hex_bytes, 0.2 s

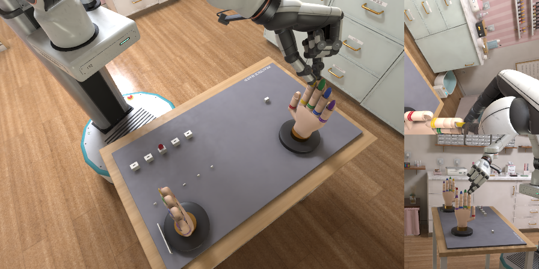R 235 398 399, 37 79 -49, 86 -9 50, 0, tips 22 59 176, 23 76 178, 9 64 89, -14 60 80, -31 60 72. Base. Camera 1373, -7 85 52, 100 8 0

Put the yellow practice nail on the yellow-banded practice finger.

80A7FD80E800800800FFF7EE75D83B7E88A783D800800800800800800800800800800800800
